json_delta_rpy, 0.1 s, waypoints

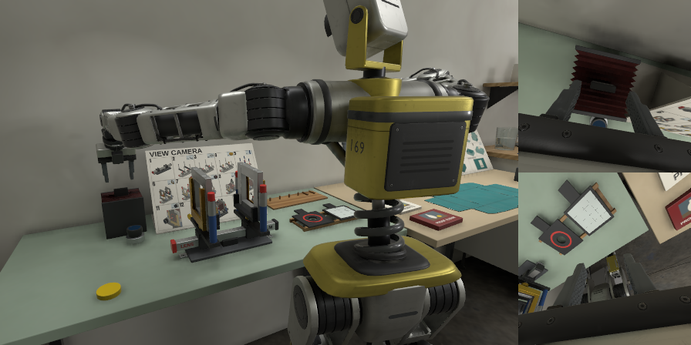R 485 -220 262, -34 7 -94, -20 -98 0, 54. L 529 616 193, 33 9 -94, 28 -96 0, 66. Base. Camera -525 354 450, 95 -20 -24, -21 -98 -1

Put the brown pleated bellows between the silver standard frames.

{"right": {"position": {"x": 0.1, "y": -0.2, "z": 0.0}, "rotation": {"roll": 0.1, "pitch": 0.1, "yaw": 0.0}}, "left": {"position": {"x": 3.9, "y": 1.3, "z": -42.9}, "rotation": {"roll": 0.3, "pitch": 0.4, "yaw": -0.3}}}
